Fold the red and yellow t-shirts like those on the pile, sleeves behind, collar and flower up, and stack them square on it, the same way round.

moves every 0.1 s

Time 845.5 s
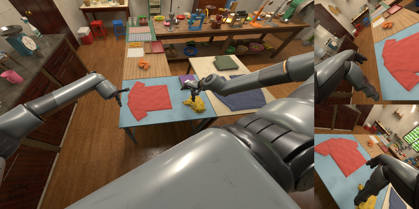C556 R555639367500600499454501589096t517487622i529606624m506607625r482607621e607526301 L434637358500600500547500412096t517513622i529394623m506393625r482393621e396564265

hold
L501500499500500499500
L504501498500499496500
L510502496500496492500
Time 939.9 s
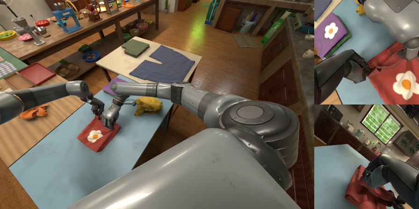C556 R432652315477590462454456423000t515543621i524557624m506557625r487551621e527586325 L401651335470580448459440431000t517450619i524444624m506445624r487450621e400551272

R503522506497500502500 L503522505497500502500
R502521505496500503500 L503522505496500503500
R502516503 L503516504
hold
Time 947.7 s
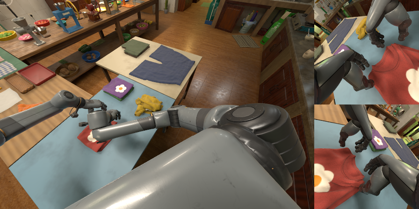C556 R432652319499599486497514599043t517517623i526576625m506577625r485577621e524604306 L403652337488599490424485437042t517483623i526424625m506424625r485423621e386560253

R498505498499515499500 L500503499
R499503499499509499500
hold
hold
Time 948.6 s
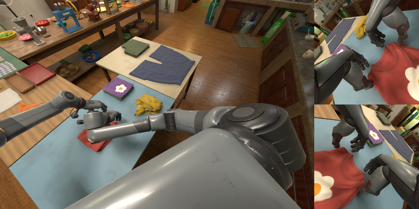C556 R431653319498599484511516598043t517517623i526576625m506577625r485577621e520604303 L403653337488599490423485438042t517483623i526424625m506424625r485423621e386561253

hold
hold
R500505501501501500500t500498500i500502500m500502500r500502500 L501505500t500502500i500498500m500498500r500499500
R500510502t500497500i500503500m500503500r500503500 L501510500t500503500i500497500m500497500r500497500
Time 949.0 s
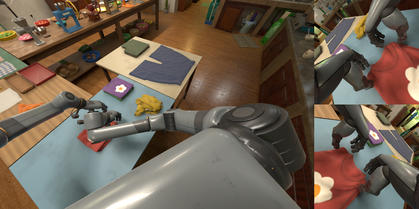C556 R431655319498599485512515598044t517517623i526577625m506577625r485577621e520604303 L403655337488599490423485438044t517483623i526423625m506423625r485423621e387561253

R501512502t500496500i500504500m500503500r500503500 L502513501500500499500
R501512502i500502500 L502512502t500503500i500498500m500498500
R501512502501500500500t500497500i500503500m500503500r500503500e500499502 L501512501501500500500t500503500i500497500m500498500r500498500
R501511502 L501511501501500500500i500498500m500498500
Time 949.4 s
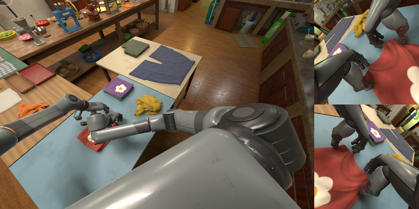C556 R431660320498599486512514598051t517513623i527580625m506581625r484581621e520604302 L404660338489599491423486438050t517487623i527420625m506420625r484420621e389566254

R500509501t500498500 L501509500
R500507500 L501506500
R500505500 L500504500
R500505500 L500504500
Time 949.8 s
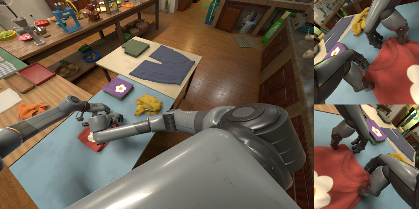C556 R431663321498599486512514598054t517512623i527581625m506582625r484582621e520604302 L404663338489599491423486437052t517487623i527420625m506419625r484419621e390568255

R500505500 L500505500
R500505500 L500505500
R500503500
hold
Li500499500
hold
L500503499500500500500i500498500m500499500
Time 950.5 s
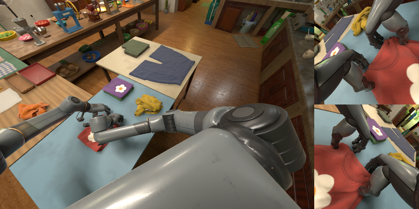C556 R431664321498599486512514598054t517512623i527581625m506582625r484582621e519605302 L404664338489599491423486437051t517488623i527420624m506420624r484419621e390569255

R500501500502500500500 L499503499501500499500t499500500
R500501500504500499500 L499503499502500498500m500498500
R500501499504500499500 L499503499502500497500i500498501
R499501499504500500500t500502500i500498500m500498500r500498500 L499503499502500497500t500498501i500500501m500501501r500502500
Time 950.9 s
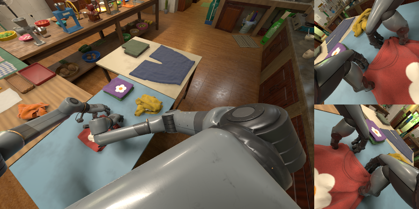C556 R431665321499600490512510599054t517511623i527581625m506582625r484582621e519605301 L404664338493600494423490437052t516487623i527420624m506419624r484419621e390571254

R500502499t500505500m500499500r501494500 L499503499t501494500i500503500m500502500r501506500
R500501499t500502500i500499500m500499500r500499500 L499503499t501486498i499507499m500504499
R500501499499500500500t500503500i500499500m500499500r500496500 L498503498t502474495i499514498m500507499
R499501498t501513499i499493499m500496499r500496500 L498503498499500501500t503466491i499518496m500510498r500503500
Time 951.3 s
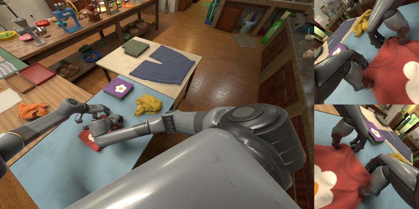C556 R431665320499600492512508599050t517514623i527580625m506581625r485579621e519605301 L403664338494600495423492437036t517478622i526427624m506423624r485425621e389571253

R499501498498500500500t500503500i500496500m500496500r500497500 Li499515496m500511498r500505500
R500501498t500503500i500498500m500499500r500497500 L499502499499500501500t501487497i499509498m500509499r501508500
R500501498499500500500t501514498i499492499m500495500r500496500 L498501499499500501500t500502502i500503501r501508500
R500501498498500500500t502527493i499485497m500491498 L498501498499500501500t499506503i500501501m500502501
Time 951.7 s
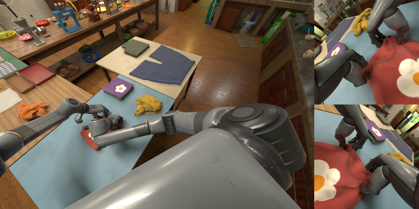C556 R431665319498599490512510599038t517521623i526575624m506577624r485574621e519605300 L403665337492599493423489437006t518458618i525437623m506433623r486432621e390570253

R500501498t503531490i499481496m500489498r500496500 L498501498499500501500t499507503i500500501m500500501
R500500498499500500500t503525491i499484496m500489498r500495500 L497502498499500501500t499510503i500497501m500499501r500499500
R499500498499500500500t501513496m500492499r501493500 L497502498499500502500t499513504i500495501m500499501r500497500
R499500498498500500500t501509497m500493499r501493500 L497502498t499510503i500498501m500500501r500499500
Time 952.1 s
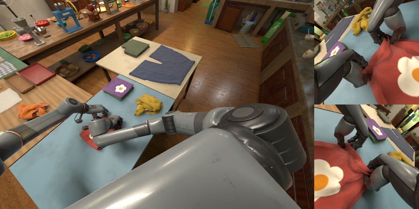C556 R431665318498599487512513598004t518544618i525562623m506566623r486568621e519605300 L402664336490599492423487437015t518465621i525435624m506433624r486433621e389570253

R499500498498500500500t501508497i499490497m500494499r501494500 L498502498498500502500i500498501m500499501r500501500
R500501499497500500500t501507498i499490498r500495500 L498502498498500502500t500499500i500502500m500501500r500505500
R500501500497500501500m500495499 L498503498498501502500t501488497i499508498m500504499
R500501500497500501500t501508497i499489497m500494499r500497500 L498503498498500503500t502478492i499513496m500507497r500504500
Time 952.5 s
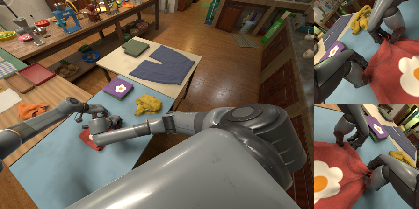C556 R430665317498599484512517598003t518543619i525562624m506564623r486561621e519606300 L401664336487599490423484438016t517467622i525436624m506434624r486437621e389568254

R499501499497499500500t502514494i499486495m500492498 L499502498498500503500t503472488i499516494m500509496
R499501499497499500500t502516493i499485495r500498500 L499502499498500502500i499513495m500507497r500502500
R500500499497500500500t502518492i499484494m500492497 L499502500498500502500t503480491m500506498
R500501499497500500500t502519491i499483494m500492497r500498500 L499501500498500503500m500506498r500502500
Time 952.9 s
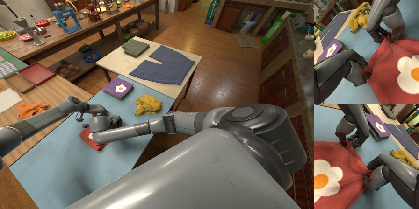C556 R430665317498598479512521597002t518543619i525562624m506562624r486559621e520606300 L401665336484598487424479438003t517458620i525440623m506438623r486439621e390567256

R500501500497500501500t502520491i499482493m500491497 L499501499497500503500t503480490i499514495m500507498r500502500
R500501500497500501500 L498502499t503479490i499515495m500508498
R500502499497500500500i498481493r500498500 L498502499498500502500r500502500
R500502499497500500500t502521490m500491496 L498502498498500503500
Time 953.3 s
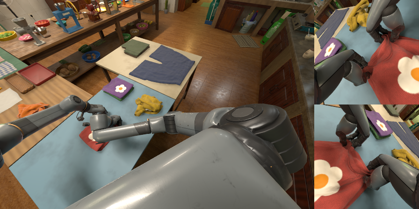C556 R430665316497597475511525596001t518544620i525562624m506561624r487557621e520606300 L401664335481597484425475439002t517457620i525439624m506438623r486441621e391566258

R500501499497500500500 Lt503478489i499517494m500508497r500502500
Ri498480492m500490496r500499500 L498502499499501501500
R500502500 Lm500509497
Lt503477489
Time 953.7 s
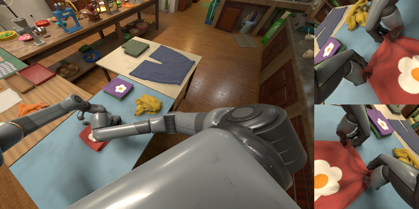C556 R430665316496596472511528595001t518544620i525561625m506561624r487556621e520606300 L401664335479596483425473439002t517458620i525440624m506439624r487443621e391565259

Lr500501500
Rt503522489r500499499 Li499517494
Lt504476488i499518493
Lm500509496r500501500
hold
R500499499 L498500499
R499495499 L498496498
R499492499 L498493498
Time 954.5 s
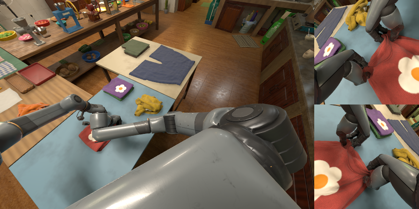C556 R430664316497596472511528595001t518544620i525562625m506561624r487555620e520606300 L401663335479596483425473440001t517458621i525440624m506440624r487445621e391564258

R499490499 L499491499
R500490499 L500490499
R500490499 L500490499
R499488498501500500500e499497504 L499488498
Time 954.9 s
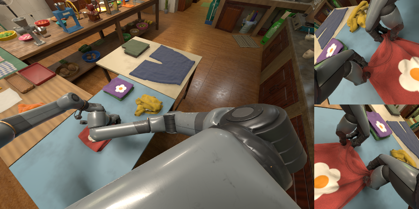C556 R430659315497596472511528595001t518544620i525561625m506560624r487555620e520606301 L400659334479596483425473440001t517458621i525440624m506440624r487445621e389561257

R498485496502500500500 L497485496501500499500
R497483495502500500500 L497483495501500498500
R497483495502500499500 L497483495501500498500
R497482495502500499500 L497483496501500498500
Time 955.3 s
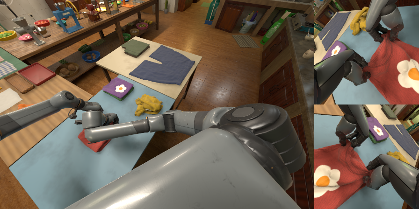C556 R429653314497597475511525596001t518544620i525561625m506560624r487555620e519604302 L399652333481597484425475439001t517458621i525440624m506440624r487445621e385557253

R497482495502500500500 L497483496502500498500
R497483495503500500500 L497483495502500498500
R498483495 L497483495501500498500
R499489496501500500500 L498488496
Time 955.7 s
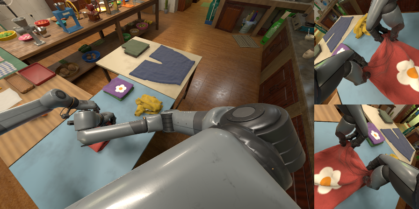C556 R428645312497598479512521597001t518544620i525561625m506561624r487555620e517603301 L398645331483598487424479438001t517458621i525440624m506440624r487445621e382552248

R499496498
hold
hold
hold
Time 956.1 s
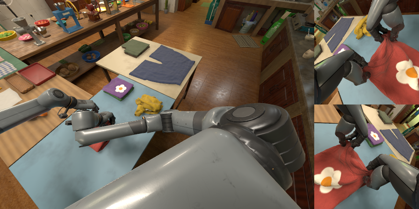C556 R427644311497598479512521597001t518544620i525561625m506561624r487555620e516603301 L398644330484598487424479439001t517458621i525440624m506440624r487445621e382552248

hold
hold
R500494499501498500500 L499495497501497499500e497494494
R500489498502496500500 L497490493501495499500e494490489
R500488498502495500500e500494509 L496487491501495499500e494488487
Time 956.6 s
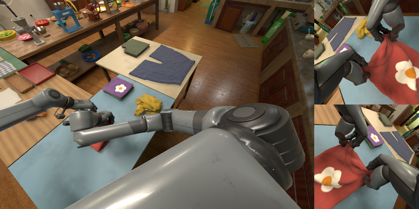C556 R427640310498598481508519598001t518544620i525561625m506561624r487555620e516602302 L397640328485598487427480435001t517458621i525440624m506440624r487445621e381548245

R500487498502495500500e501490512 L496487491502495498500
R500487498502495500500e500490512 L496487492502495498500
R500489497502495500500e500493511 L497489492501495499500
R499488498502495500500e500492510 L497488493501495499500
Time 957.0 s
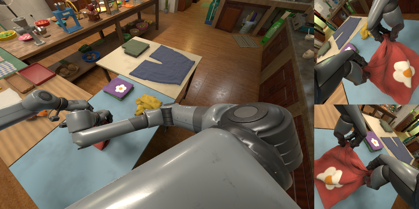C556 R427635310499599484500516599001t518544620i525562625m506561624r487555620e516599307 L395635325488599489432484429001t517458621i525440624m506440624r487445621e378545239

R499487498502495500500e499491510 L497488491501495499500
R500487497502495500500e499491511 L496488491501495499500
R500488498502495500500e500491511 L496488492501495498500
R500488498502494500500e499491510 L496488492501495498500
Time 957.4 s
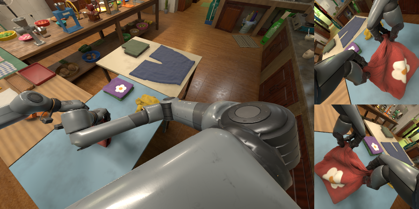C556 R427630309500599487492513599001t518544620i525561625m506560624r487555620e516596312 L394630321492599490437487423001t517457621i525440624m506440624r487445621e377541233

R500488498501494500500e499490510 L496488492501495499500t504476488
R499487498501495500500e499490510 L496488492502495499500
R499487497502495500500e498489509 L497488492502495499500
R500488497502495500500e499489509 L497488491501495498500r500501500
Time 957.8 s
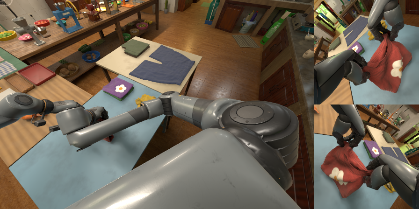C556 R427625308501599490485510598001t518544620i525562625m506560624r487555620e515591316 L392626318494599492442490419001t516457621i525440624m506440624r487445621e376538226

R500489498502496500500e499489509 L497489492501496498500
R500493499501497500500 L498493496501497499500
hold
L500500500
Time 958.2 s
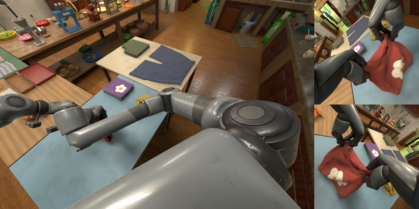C556 R427622308502600492480509598001t518544620i525562625m506560624r487555620e515588318 L391623316496600493446492416001t516457621i525440624m506440624r487445621e376536222

hold
hold
hold
hold
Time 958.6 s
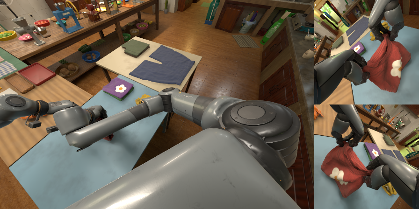C556 R427622308502600491480509598001t518544620i525562625m506560624r487555620e515588318 L391623316496600493446492416001t516457621i525440624m506440624r487445621e376536222

hold
hold
R503495505503497502500e505491510 L503495501503497499500
R507491511507494503500e511483520 L506491503506494498500
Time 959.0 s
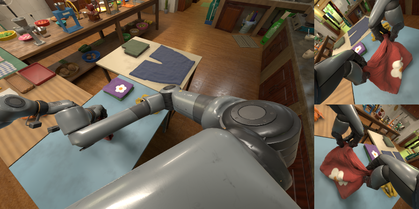C556 R428621309500600495477505597001t518544620i525562625m506560624r487555620e516587320 L392621316497600496449495414001t516457621i525440624m506440624r487445621e376536221

R509490513508492503500e514484519 L507490503508492497500
R509490513507492503500 L508490503508492497500
R508490513507493503500 L507490503508492497500t505476488
R507490513507493503500i498479492m500490496 L506490503507493497500
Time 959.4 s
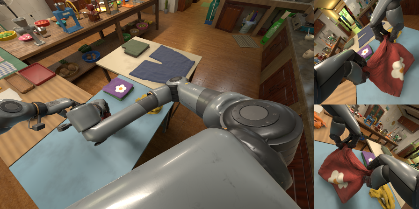C556 R431617316496600506466493594000t518544620i525562625m506560624r487555620e523581327 L395617318501600508460507409000t516456620i525441624m506440624r487445621e376535215

R507490513507492503500 L506491503507493497500i499518493m500509497
R508490513508492503500 L507491503508492497500
R509490513508493503500t503522489r500499500 L508490503508492497500
R509491513507493504500 L507490503508492497500t505477488
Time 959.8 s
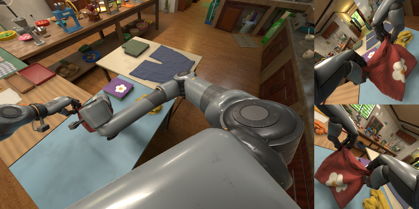C556 R434612322490598517456480588000t518544620i525561625m506560624r487554620e531578332 L398613320504598520471520406000t516456620i525441624m506441624r487445621e376534211

R508491512507492504500m500490496 L507491503508493497500i498519492m500509496r500501500
R508491513507492503500e522495506 L507491503507493497500
R508490513508492503500 L507490504507492497500
R508491513507493503500 L509491504507492497500
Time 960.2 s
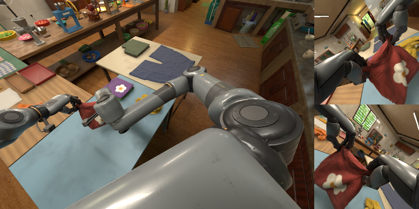C556 R437608328482595526447468579000t518544620i525562625m506560625r487554620e541574335 L402608322505595531483531407000t515456620i525441624m506441624r487446621e377534207

R508493513504493502500 L512494504505493498500
R508496512501493501500 L512496504502494499500
R508497513500492500500i498478491 L511496504500493500500
R509497514500492500500 L512496503500491501500
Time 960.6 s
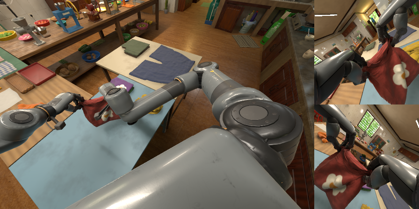C556 R441606334478594526439466571000t519544620i525561625m506560625r487554620e550571336 L407606324503594535494535406000t515456620i525441624m506441624r487446621e378527212

R510496514500491500500t502522489 L512496503500491501500
R510497515500491500500e526484501 L512497502499491500500
R509497515500491500500 L512497503499491500500
R509496515500491500500r500499500 L513497504500491501500
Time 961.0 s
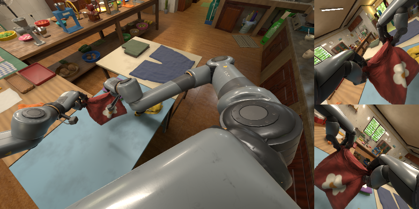C556 R444605340475594523429466562000t519544620i525561625m506559625r487554620e561565337 L412605325498594534507534406000t515456620i525441624m506441624r487446621e379520219

R509496515500491500500 L513497504500491501500
R509496515500491501500 L514496504500491500500e502497517
R512497515499493500500 L516497505499492500500e502501519
R516497515499496498500 L518498509498495500500e502502521
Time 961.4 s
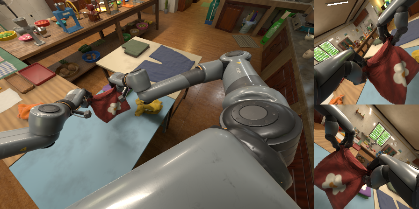C556 R449603347473594519423467554000t519544620i525561625m506559625r487553620e570559335 L418604328494594532519533408000t515456620i525442624m506441624r487446621e380519227

R519497515498498498500 L520498513498498500500e503503523
R520498516498498498500 L522498514498499500500e505501525
R520498516499498498500 L522497514497498499500
R520497516499498497500 L522497514497498499500
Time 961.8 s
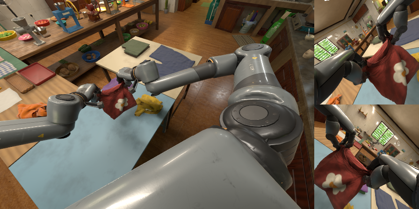C556 R458602354475595516420470552000t519544620i525561625m506559625r487553620e579552333 L428603334494596528522529407000t515456620i525442624m506441624r487446621e383518238

R520497516498498497500 L522497514498498500500
R520497515498499498500 L521497513498499500500
R520497515498499498500 L521497513497499499500e515492525
R519497515499498497500 L521498514497498499500
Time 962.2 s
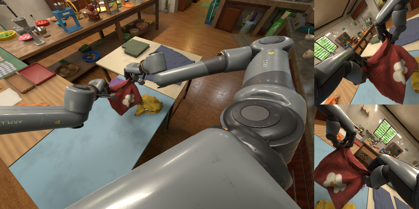C556 R467601360478597513418475551000t519544620i525561625m506559625r487553620e585545329 L437602340494597524524525406000t515456620i525442624m506441624r487446621e388516250

R520498516499498497500 L521497514498498500500
R520498516498498498500 L521497514498498500500
R520497516498498498500t502523488 L521497514498498499500
R520497516499498497500 L521498513497499499500e519495520
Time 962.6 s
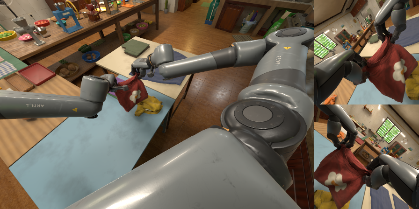C556 R476600368482598510415479549000t519544620i525561625m506559625r487553620e589538326 L447601346494598520527521406000t515456620i525442624m506441624r487446621e395515260

R520498515499499497500e505484494 L521498513497499499500t506476488e521494520
R520498515498499497500 L521497514498498500500
R515498512 L516498511498498500500
R507499505499499499500 L507499505
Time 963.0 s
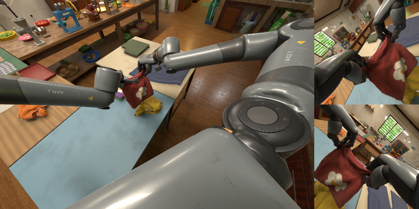C556 R483600373484598508414482548000t518544620i525561625m506559625r487553620e591533323 L454600351494599516530517406000t515456620i525442624m506441624r487446621e403513268

L501499500
Lm500510496
hold
hold
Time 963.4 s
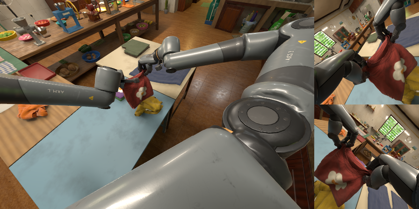C556 R483600373485599508414483547000t518544620i525561625m506559625r487553620e592532323 L454600351495599516530517406000t515456621i525442624m506441625r487446621e404513268

hold
hold
R500500500
R500500500
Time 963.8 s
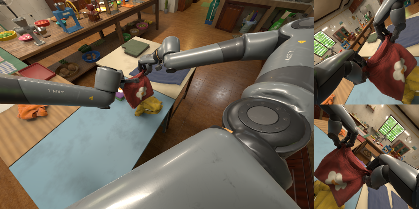C556 R483600373485599508414483547000t519544620i525561625m506559625r487553620e591532323 L454600351495599516529517406000t515456621i525442624m506441625r487446621e403513268

hold
hold
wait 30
B500500498
B500500492
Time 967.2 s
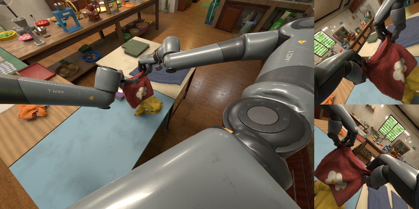C556 R483600373485599508414483547000t519544620i525561625m506559625r487553620e591532323 L454600351495599516529517406000t515456621i525442624m506441625r487446621e403513268

B500500480
R501500500 L501500500 B500500466
R503500500 B500500454
L503499501 B500500445
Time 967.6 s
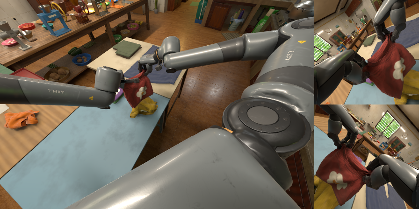C556 R484600373485599508414483547000t518544620i525561625m506559625r487553620e592532323 L455600351495599516529517406000t515456621i525441624m506441625r487446621e404513268

B500500438
R501499500 B500500432
Rm500490495 L500500499 B500500427
B500500424
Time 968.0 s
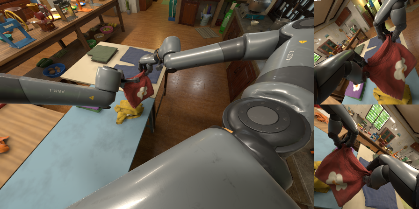C556 R484600373485599508414483547000t518544620i525561625m506559625r487553620e592532323 L455600351495599516530517406000t515456621i525441624m506441625r487446621e404513268

B500500423
L501499500 B500500425
B500500430
R500500499 B500500437
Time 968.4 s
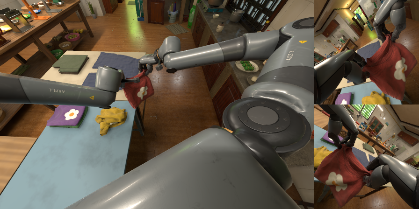C556 R484600373485599508414483547000t518544620i525561625m506559625r487553620e591532323 L455600351494599516530517406000t515455621i525441624m506441624r487446621e403513268

B500500445
L498500499 B500500454
R499499499 B500500465
R498499499 B500500477
